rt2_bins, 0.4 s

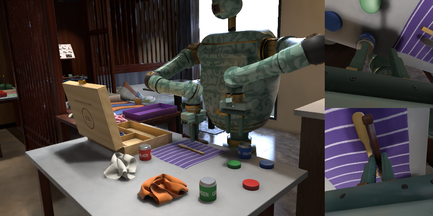R 356 19 53, 0 1 -100, -100 1 0, 12. L 313 202 112, 0 0 -100, 16 -99 0, 43. Base. Camera 1170 835 437, -61 -77 -21, -78 63 -5

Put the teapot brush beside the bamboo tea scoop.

0 129 128 126 127 128 128 235 128 128 128 128 128 128 156 128 128 128
